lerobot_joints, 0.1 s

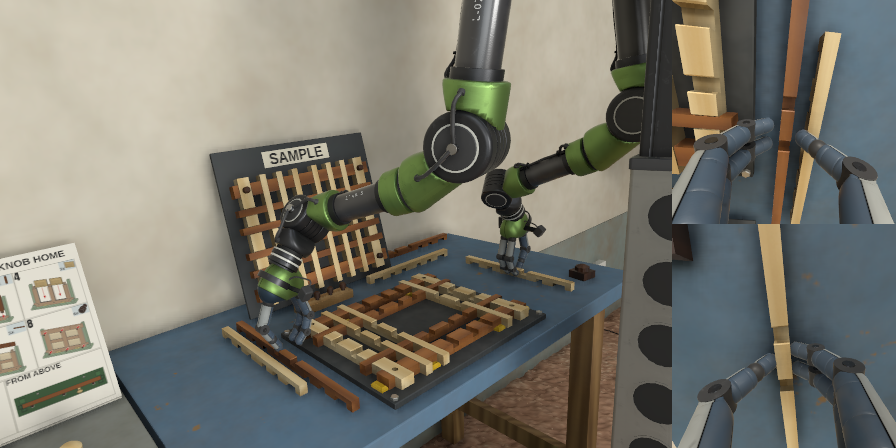R joints 2 -16 83 -41 -76 -71, 299 -302 22, -1 0 -100, 14 99 -1, 13, tips 0 -16 145, 12 14 147, -12 15 146. L joints 10 1 72 -42 -66 -91, 444 353 51, 0 0 -100, 12 99 0, 24, tips 0 21 145, 12 -19 146, -12 -20 147. Torso joints 824. Base. Camera -251 863 494, 70 -67 -25, -70 -70 -8
{"right_j1.pos": 2.5, "right_j2.pos": -16.4, "right_j3.pos": 83.1, "right_j4.pos": -41.5, "right_j5.pos": -76.1, "right_j6.pos": -70.6, "right_grip.pos": 11, "right_thumb_x.pos": 0.0, "right_thumb_y.pos": -15.8, "right_thumb_z.pos": 145.4, "right_index_x.pos": 11.5, "right_index_y.pos": 14.4, "right_index_z.pos": 147.1, "right_middle_x.pos": -11.5, "right_middle_y.pos": 15.0, "right_middle_z.pos": 146.3, "left_j1.pos": 10.0, "left_j2.pos": 0.7, "left_j3.pos": 72.1, "left_j4.pos": -42.2, "left_j5.pos": -65.8, "left_j6.pos": -91.3, "left_grip.pos": 19, "left_thumb_x.pos": 0.0, "left_thumb_y.pos": 21.1, "left_thumb_z.pos": 145.2, "left_index_x.pos": 11.5, "left_index_y.pos": -19.5, "left_index_z.pos": 146.1, "left_middle_x.pos": -11.5, "left_middle_y.pos": -19.7, "left_middle_z.pos": 147.0, "t1.pos": 824.3, "forward.pos": 0.0, "left.pos": 0.0, "turn_left.pos": 0.0}

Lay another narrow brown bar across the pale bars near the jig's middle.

{"right_j1.pos": 2.5, "right_j2.pos": -16.4, "right_j3.pos": 82.9, "right_j4.pos": -41.5, "right_j5.pos": -75.9, "right_j6.pos": -70.5, "right_grip.pos": 0, "right_thumb_x.pos": 0.0, "right_thumb_y.pos": -7.8, "right_thumb_z.pos": 142.1, "right_index_x.pos": 11.5, "right_index_y.pos": 7.0, "right_index_z.pos": 144.1, "right_middle_x.pos": -11.5, "right_middle_y.pos": 9.7, "right_middle_z.pos": 144.4, "left_j1.pos": 10.0, "left_j2.pos": 0.6, "left_j3.pos": 72.2, "left_j4.pos": -42.2, "left_j5.pos": -65.8, "left_j6.pos": -91.3, "left_grip.pos": 19, "left_thumb_x.pos": 0.0, "left_thumb_y.pos": 20.4, "left_thumb_z.pos": 145.2, "left_index_x.pos": 11.5, "left_index_y.pos": -19.7, "left_index_z.pos": 146.3, "left_middle_x.pos": -11.5, "left_middle_y.pos": -19.8, "left_middle_z.pos": 147.0, "t1.pos": 824.3, "forward.pos": 0.1, "left.pos": 0.1, "turn_left.pos": 0.0}
